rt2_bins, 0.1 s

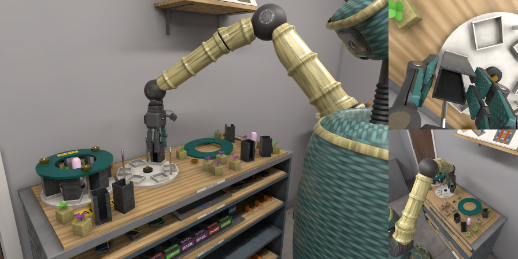R 801 -87 980, 0 1 -100, -27 96 1, 55. Base. Camera 46 690 1362, 56 -78 -28, -81 -59 0

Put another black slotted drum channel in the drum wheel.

0 128 128 133 128 128 128 131 128 128 128
